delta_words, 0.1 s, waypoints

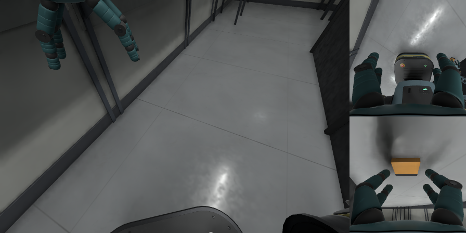R 564 748 74, 0 84 54, -100 0 1, 69, tips 18 -43 131, 19 43 131, -19 43 131, -19 -43 131. L -141 131 267, 0 100 0, 98 0 20, 112, tips 19 66 131, 19 -66 131, -19 -66 131, -19 66 131. Base. Head -11 49. Camera 790, 0 75 66, 100 0 0

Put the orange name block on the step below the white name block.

R right 2 down 6 near 6 tipaway 0 open 1t500499500i500500500m500501500r500500500 L up 1 tipaway 0 B501500500 E500499
